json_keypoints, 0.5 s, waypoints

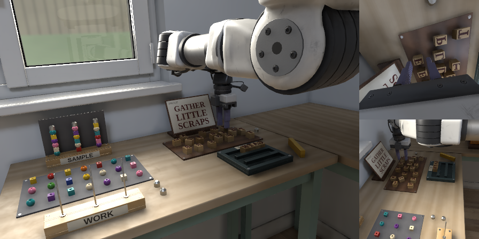R 681 -464 35, -1 1 -100, -92 38 1, 37. Base. Camera 129 339 336, 67 -69 -27, -72 -69 -6
{"arm": {"points": [681.9, -465.3, 154.6, 707.4, -475.3, 34.4, 654.9, -453.6, 34.9]}, "base": [0.0, 0.0, 0.000]}

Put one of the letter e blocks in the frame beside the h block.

{"arm": {"points": [681.8, -465.3, 143.6, 696.7, -471.0, 23.5, 665.5, -458.0, 23.8]}, "base": [-0.2, 0.0, 0.000]}
